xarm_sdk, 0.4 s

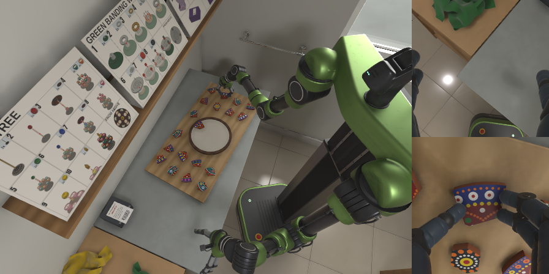R 275 -732 40, -1 0 -100, -94 35 1, 36, tips 0 -25 146, 12 30 147, -12 26 147. L 575 259 316, 57 4 -82, 7 -100 0, 126, tips 0 75 145, 12 -74 147, -12 -74 147. Base. Camera 579 374 1357, -8 -51 -86, -99 15 0
right.set_servo_cartesian([275.1, -732.2, 40.4, 179.7, 0.0, -110.3])
right.set_gripper_position(244)
right.move_thumb(0.0, -25.3, 145.5)
right.move_index(11.5, 29.8, 147.0)
right.move_middle(-11.5, 26.1, 147.0)
left.set_servo_cartesian([575.2, 258.7, 315.7, -179.9, -34.8, 4.2])
left.set_gripper_position(850)
left.move_thumb(0.0, 75.2, 145.4)
left.move_index(11.5, -74.1, 146.5)
left.move_middle(-11.5, -74.1, 146.5)
base.move(0.0, 0.0, 0.0)

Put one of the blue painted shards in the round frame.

right.set_servo_cartesian([277.2, -730.3, 62.4, 179.7, 0.0, -109.7])
right.set_gripper_position(144)
right.move_thumb(0.0, -16.4, 143.0)
right.move_index(11.5, 20.7, 145.4)
right.move_middle(-11.5, 18.0, 145.0)
left.set_servo_cartesian([575.5, 258.3, 315.7, -180.0, -34.7, 4.2])
base.move(0.0, -0.1, 0.0)
